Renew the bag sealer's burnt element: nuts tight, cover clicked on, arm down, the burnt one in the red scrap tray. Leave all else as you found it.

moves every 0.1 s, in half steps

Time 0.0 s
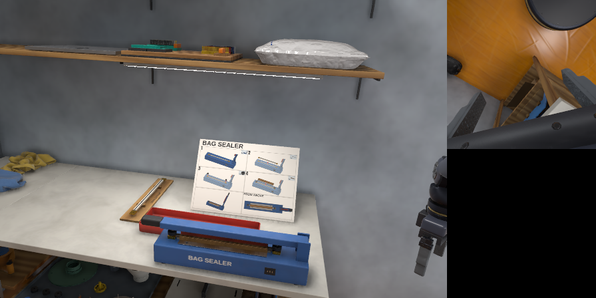C519 R625626420500600500423500436110e596518357

hold
B501501499
B505503498
R498500499 B511506497
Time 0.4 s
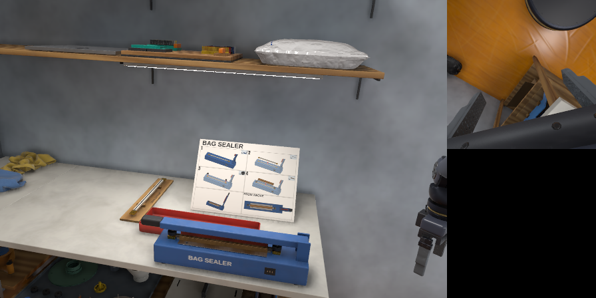C519 R625626420500600500423500436110e595518357

B516510495
B521513492
B526515490
B531518489
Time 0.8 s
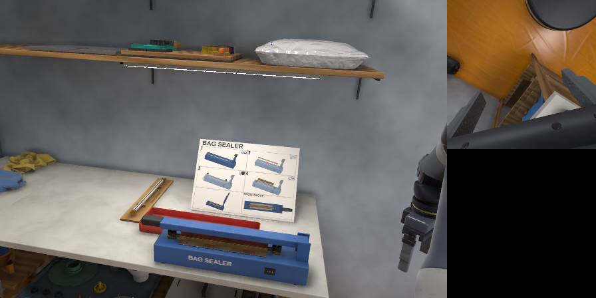C519 R616626423500600500422500438110e586518361

B535521488
R498498499 B540523486
B544525484
B547528483
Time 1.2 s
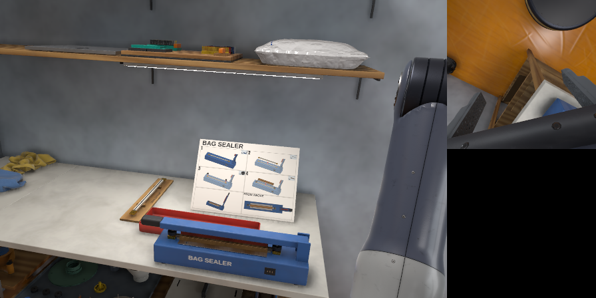C519 R602626429500600500419500442110e570518368

B551530482
B554531481
B556532480
B558534479
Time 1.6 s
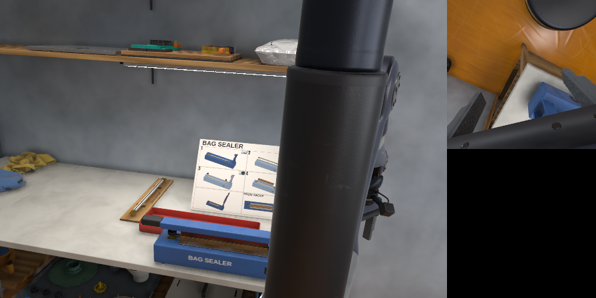C519 R583626437500600500415500447110e548518378

B560535478
B562536478
B563536478
B563536478
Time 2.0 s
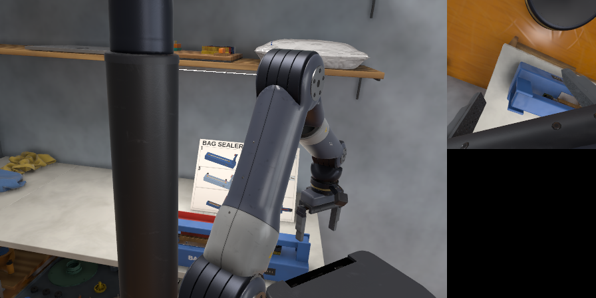C519 R562626449500600500412500452110e523518391

B563536477
B562536478
B561535478
B560534478
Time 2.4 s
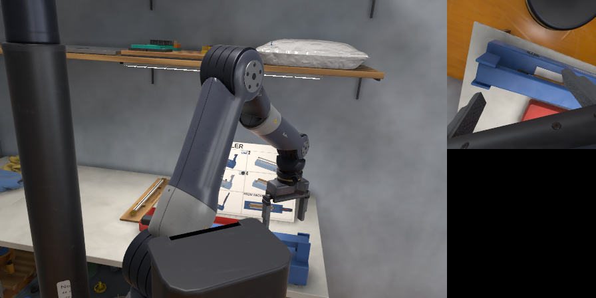C519 R542626461500600500409500459110e500518407

B558533479
B555533481
B552531482
B549529482
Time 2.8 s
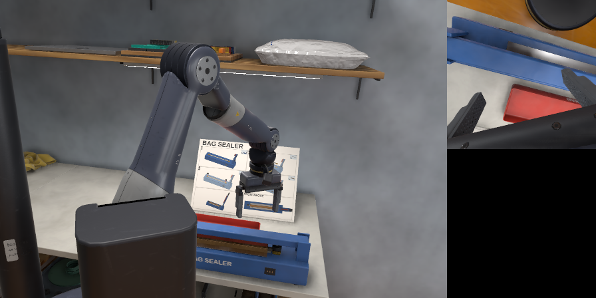C519 R525626473500600500407500464110e479518422

B546526483
B542524485
B537522487
B533520488
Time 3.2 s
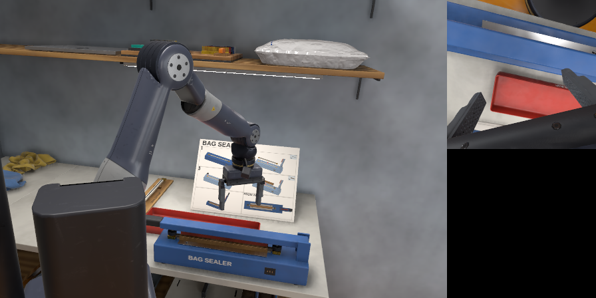C519 R513626483500600500405500468110e464518434

B529517490
B523514492
B518511493
B513508495
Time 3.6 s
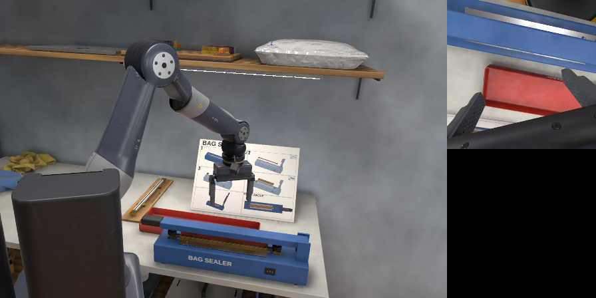C519 R507626488500600500404500471110e456518442

B508504497
hold
hold
hold
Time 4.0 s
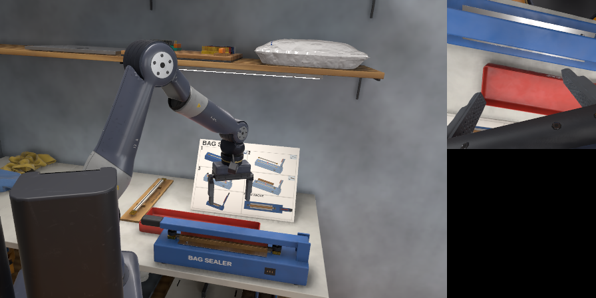C519 R506626489500600500404500471110e455518443

hold
R498500499500500500460
R489500499499498497460
R476500499500496496460
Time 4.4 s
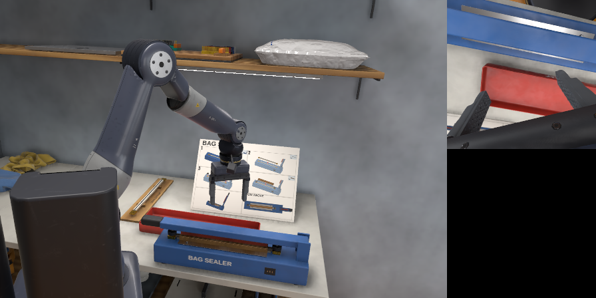C519 R505626489501600500405501470090e454517443

R453502499499490493465
R434504499495486487500
R411504499493478479500
R399506497492470471500
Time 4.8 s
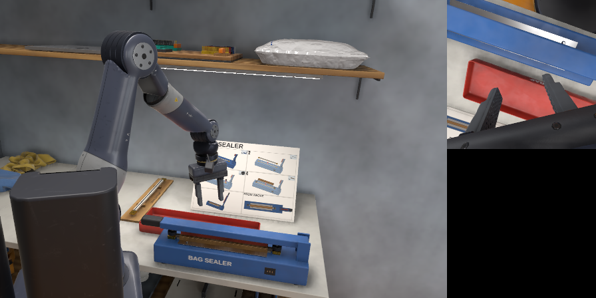C519 R489627489515599497411512457060e444514440

R397506496485462466500
R397506496479456461500
R403506497476454459500
R408506497471454459500
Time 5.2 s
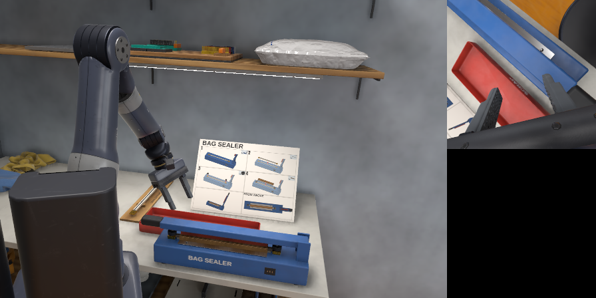C519 R466628488545589492436526428060e430511439

R412504497467458459500
R410504498462460459500
R403506497461464461500
R396508498459468465500
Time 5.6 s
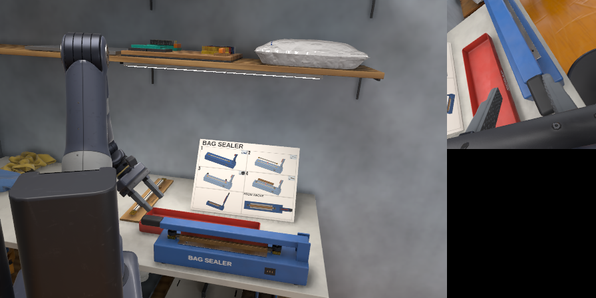C519 R445629488573567487468517407060e416516452

R397512496465476472500
R405516494472484480500
R426518493480490486500
R450520493487496491500
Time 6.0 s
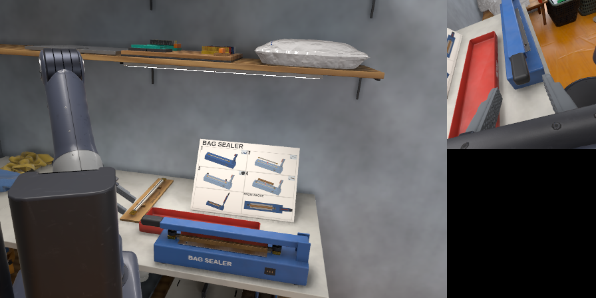C519 R426633487584552486482504402060e397525462

R480520495491498496500
R500516496492500498500
R506510496496500500500
hold
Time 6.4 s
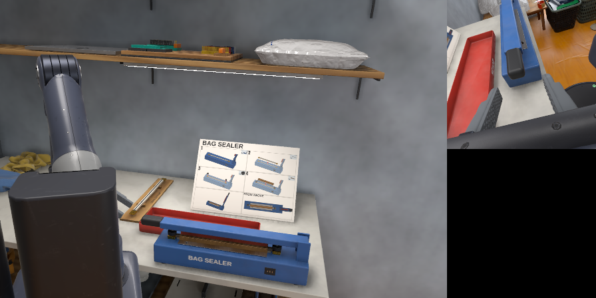C519 R425636486585550485483500402060e393529465

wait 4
R503498499
hold
hold
hold
R512504499500500500490
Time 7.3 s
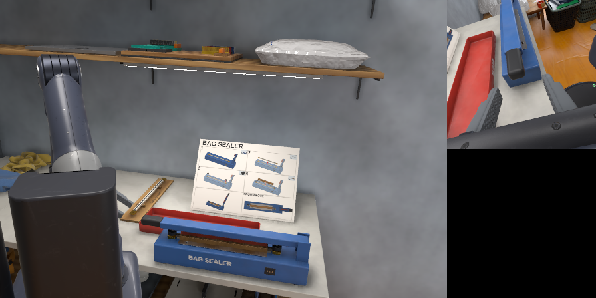C519 R425635486585550485482500402060e393529465

R522508500
R539516501
R552522503
R552524499
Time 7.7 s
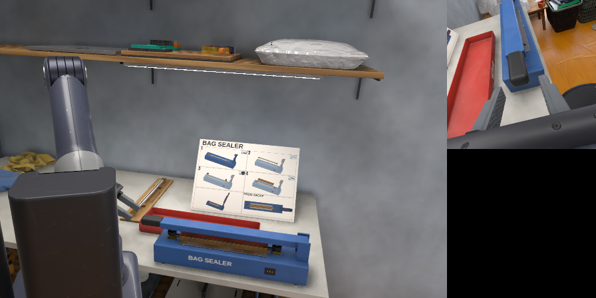C519 R433639487585550484482500402050e396531469

R548524492502500501500
R545524491
R542524492500500500500
R532518493
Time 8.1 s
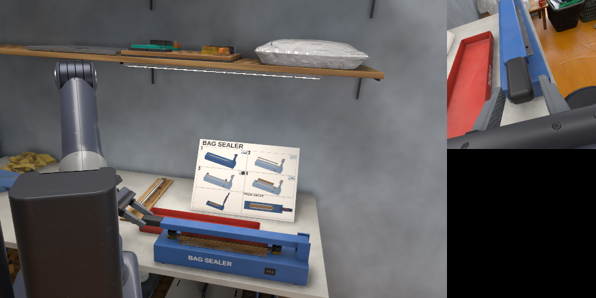C519 R443644485585550484482500402050e400533474

R522512495
R513506497
hold
hold
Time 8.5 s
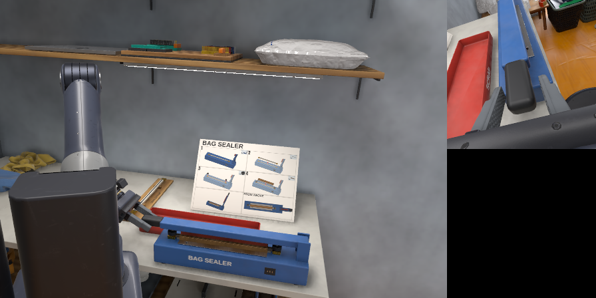C519 R446646485585550484482500402050e402534476

hold
R501500498500500500495
hold
R500498500500500500495
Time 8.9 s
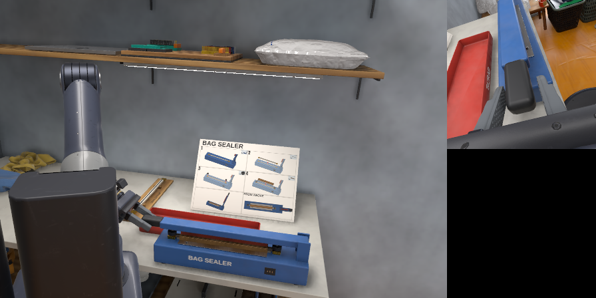C519 R446646485585550484482500402040e402535476

R500498500
R501500498500500500495
hold
R501500498500500500495
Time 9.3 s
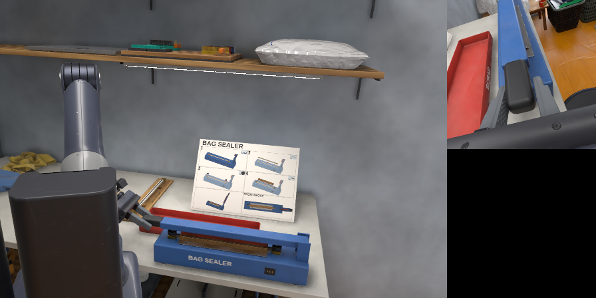C519 R446646485585550485482500402032e402535476

hold
R501498498500500500495
hold
R501492498
R501482498
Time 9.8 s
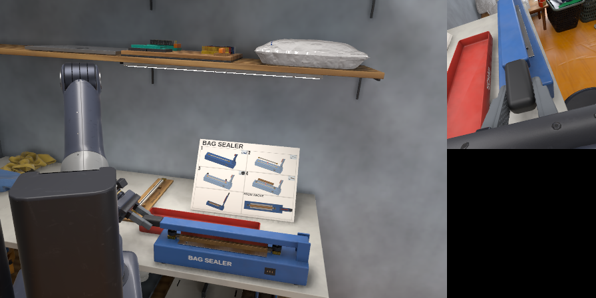C519 R446646485585550484482500402032e402534476

R502462496499500497500
R504436497498500495500
R509412495499498493500
R515390496500498491500
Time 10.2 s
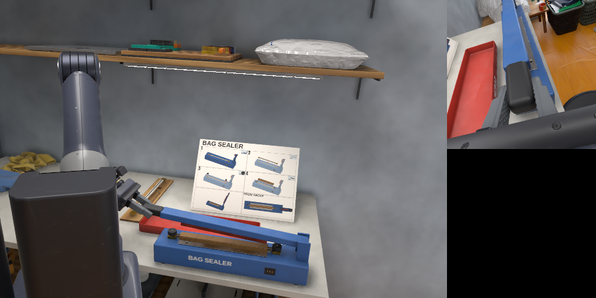C519 R447633485586549484481500402032e406525466

R523380494498498490500
R530376493498498490500
R536376491497498487500
R543378490497498487500
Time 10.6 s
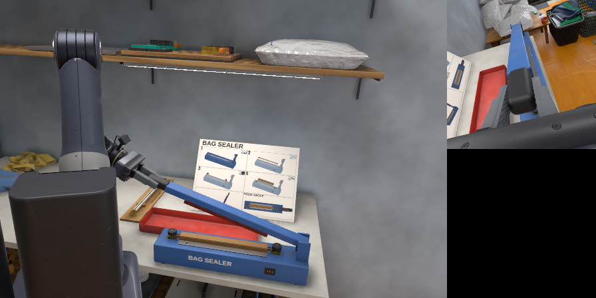C519 R452607484588545484482500402032e415513444

R550380489499500488500
R557384488499498488500
R562388488497498487500
R569392487497498487500
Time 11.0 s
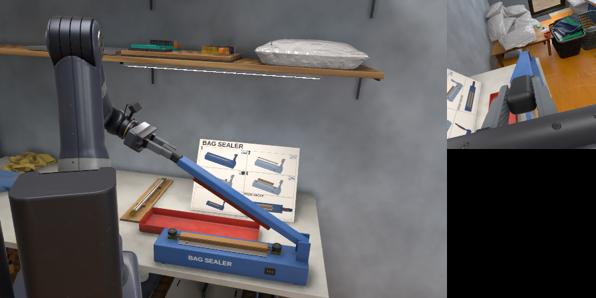C519 R464581482590540483481500402032e422508424

R574394485499498488500
R581398484499500488500
R586404484497498487500
R591408482497498487500
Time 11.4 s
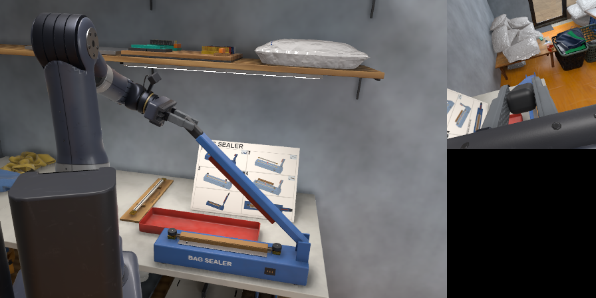C519 R481559478592535483482500402032e423508410

R596414482497500487500
R602418483499498488500
R605424482499498488500
R609430482498498490500
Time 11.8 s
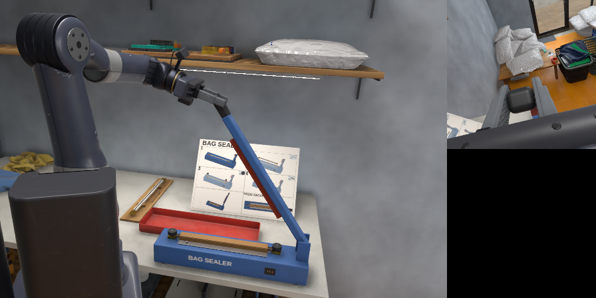C519 R502542474594530482481500402032e421508406

R612438481498498490500
R613446482
R616452481
R621460481
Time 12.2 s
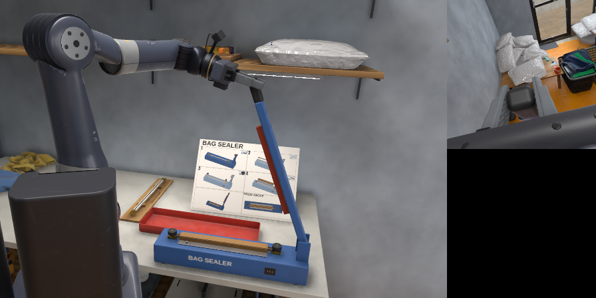C519 R526529469594527482481500402032e421508412

R623466480
R623474480
R627480482
R627488482
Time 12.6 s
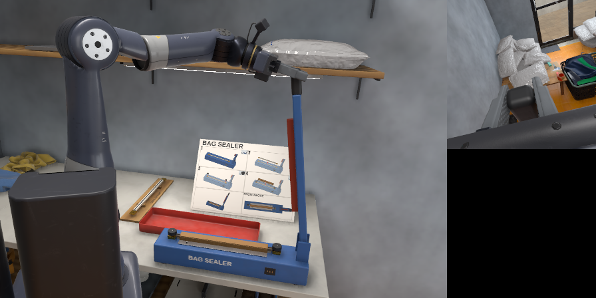C519 R552523464595527482481500402032e431508421

R629496483
R627504482
R622510482
R613516487
